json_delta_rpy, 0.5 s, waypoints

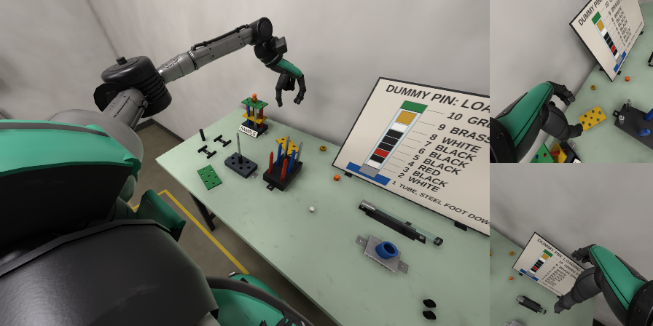R 564 -88 1314, 0 0 -100, 100 0 0, 96, tips 15 -12 123, 21 106 124, 4 106 125, -13 107 122, -28 104 102. L 610 282 1067, -8 -9 -99, -84 55 2, 49, tips 15 -15 124, 24 -80 125, 6 -79 125, -10 -40 66, -21 -39 59. Base. Head 39 43. Camera 99 52 1341, 51 45 -73, 62 -78 -5

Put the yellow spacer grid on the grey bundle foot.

{"right": {"position": {"x": 0.6, "y": -0.1, "z": -0.9}, "rotation": {"roll": 0.1, "pitch": -0.1, "yaw": 0.0}}, "left": {"position": {"x": 34.3, "y": -11.0, "z": -90.0}, "rotation": {"roll": 5.2, "pitch": -5.0, "yaw": 2.5}, "grip": 0.51, "thumb": {"thumb_x": 0.1, "thumb_y": 0.4, "thumb_z": -0.2}, "index": {"index_x": 0.0, "index_y": 1.7, "index_z": 0.0}, "middle": {"middle_x": 0.0, "middle_y": 0.9, "middle_z": 0.0}, "ring": {"ring_x": -0.1, "ring_y": -0.2, "ring_z": -0.2}, "little": {"little_x": -0.2, "little_y": -0.1, "little_z": 0.2}}, "base": {"forward": 0.2, "left": 0.0, "turn_left": 0.0}, "head": {"pan": -0.7, "tilt": -0.6}}
